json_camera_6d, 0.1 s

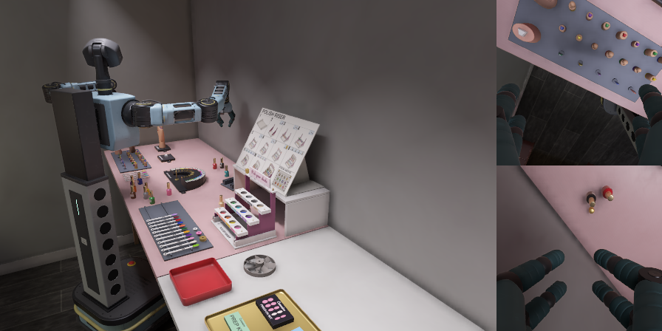R -126 -238 1957, 4 79 61, -100 -2 8, 28, tips 18 -22 131, 19 22 131, -19 22 131, -19 -21 131. L -806 -268 2108, 1 94 33, 81 18 -56, 112, tips 19 66 131, 19 -66 131, -19 -66 131, -19 66 131. Base. Camera 1458, -1 -94 -33
{"right": {"position": [-0.126, -0.238, 1.957], "rotation": [-0.072, 0.615, -0.785, -0.997, -0.017, 0.079], "gripper": 0.028, "thumb": [0.018, -0.022, 0.131], "index": [0.019, 0.022, 0.131], "middle": [-0.019, 0.022, 0.131], "ring": [-0.019, -0.021, 0.131]}, "left": {"position": [-0.806, -0.268, 2.108], "rotation": [0.585, -0.274, 0.763, 0.811, 0.184, -0.556], "gripper": 0.112, "thumb": [0.019, 0.066, 0.131], "index": [0.019, -0.066, 0.131], "middle": [-0.019, -0.066, 0.131], "ring": [-0.019, 0.066, 0.131]}, "base": [0.000, 0.000, 0.000]}

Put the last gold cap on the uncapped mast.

{"right": {"position": [-0.126, -0.238, 1.956], "rotation": [-0.072, 0.616, -0.784, -0.997, -0.017, 0.078], "gripper": 0.027, "thumb": [0.018, -0.022, 0.131], "index": [0.019, 0.022, 0.131], "middle": [-0.019, 0.021, 0.131], "ring": [-0.019, -0.021, 0.131]}, "left": {"position": [-0.805, -0.268, 2.108], "rotation": [0.586, -0.274, 0.763, 0.810, 0.185, -0.556], "gripper": 0.112, "thumb": [0.019, 0.066, 0.131], "index": [0.019, -0.066, 0.131], "middle": [-0.019, -0.066, 0.131], "ring": [-0.019, 0.066, 0.131]}, "base": [0.011, 0.009, 0.009]}
